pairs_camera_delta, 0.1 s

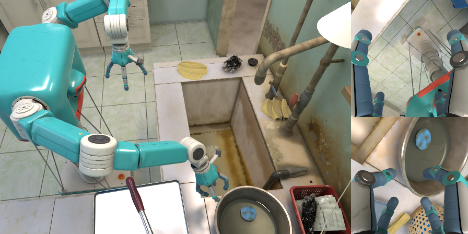R 143 263 957, 43 74 51, 4 55 -83, 55, tips 0 -34 124, 34 0 123, 0 34 123, -34 0 123. L -190 -166 1038, 1 61 79, 11 79 -61, 126, tips 0 73 123, 73 0 123, 0 -73 123, -73 0 123. Camera 1083, -1 -61 -79

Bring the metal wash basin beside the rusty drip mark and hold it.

R: position x=+6 y=+8 z=+8 rotation rx=-2.1 ry=-2.7 rz=-2.5 grip=+1 thumb thumb_x=+0 thumb_y=+0 thumb_z=+0 index index_x=+0 index_y=+0 index_z=+0 middle middle_x=+0 middle_y=+0 middle_z=+0 ring ring_x=+0 ring_y=+0 ring_z=+0 | L: position x=+0 y=+0 z=+0
